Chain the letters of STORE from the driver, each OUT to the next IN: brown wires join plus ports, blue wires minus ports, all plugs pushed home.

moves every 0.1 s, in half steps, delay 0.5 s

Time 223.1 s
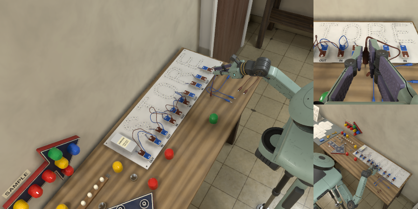C551 R561767513429552546555500584011e670791460

R427558566
R443556569
R466552562
R488542547
R503528531
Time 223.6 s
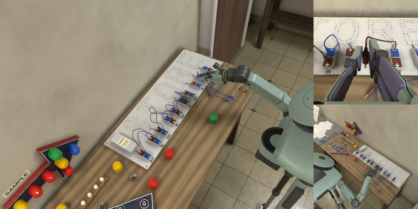C551 R544788526428553546554500584011e659802465

R506512517
hold
hold
hold
hold
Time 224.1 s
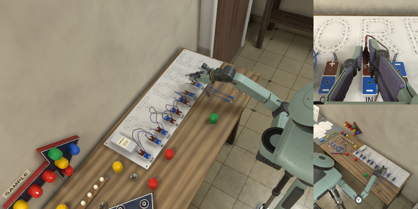C551 R533802541429553546554500584011e648807471

hold
hold
hold
hold
hold
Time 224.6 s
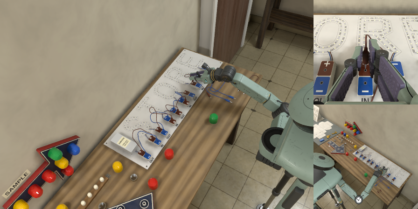C551 R533803542429552546555500584011e648808471

hold
hold
hold
hold
hold
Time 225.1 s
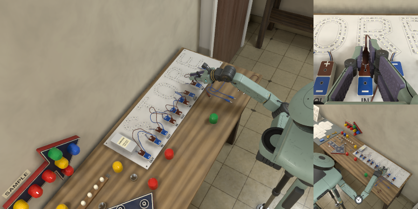C551 R533803542429552547555500584011e648808471

R502508499
R502514499
R502514499
R500512500
R500508500
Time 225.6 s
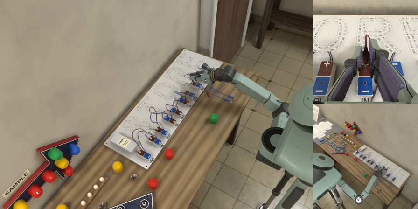C551 R533803542429552547555500584011e648808471

R502506499
hold
R502502499
R502502499
hold
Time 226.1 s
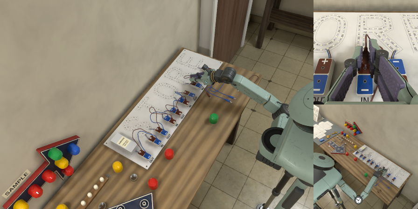C551 R534805542429552547555500584011e648809470

hold
hold
hold
hold
R503500497495500493500
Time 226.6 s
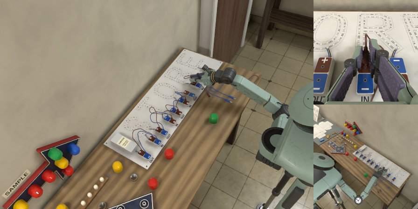C551 R534806542429552546555500584012e648810470

R508500493491500486500
R508500493485500476500
R505502496479500467500
R502504499471500457500
R498504501467500453500
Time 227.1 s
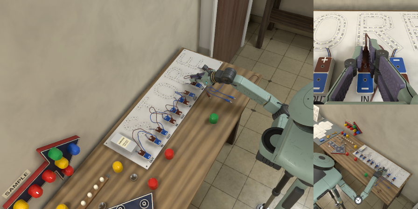C551 R534806542429552546555500584011e648810470

R494504502469500452500
R494504502472500453500
R494502502477500462500
R496502501484500474494
R498500501491500488494
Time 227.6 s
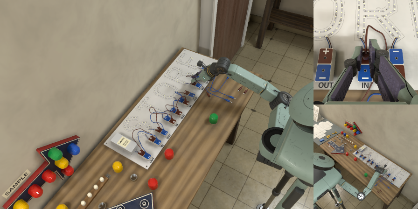C551 R536806541445575536555500584012e643793478

R500500500499500496494
hold
hold
hold
hold
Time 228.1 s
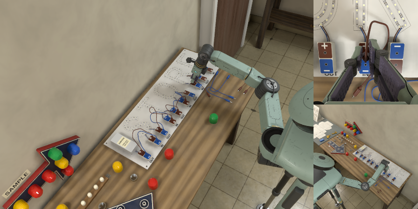C551 R534806541478596514555500584011e622774486

hold
hold
hold
R498502501496500495500
R498504501495500491500
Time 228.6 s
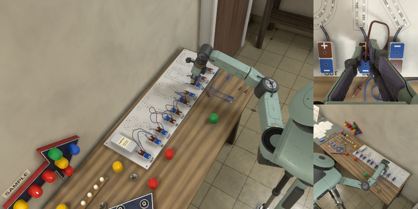C551 R534806541478597514555500584010e621773486

hold
R500508500
R500512500
R500520500
R500526500
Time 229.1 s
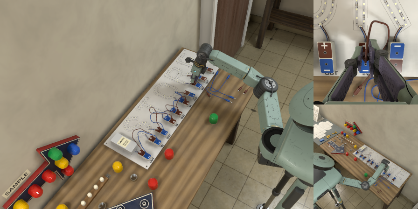C551 R534806542479597513555500584010e620773486

R502526499
R500532500
R500536500
hold
hold
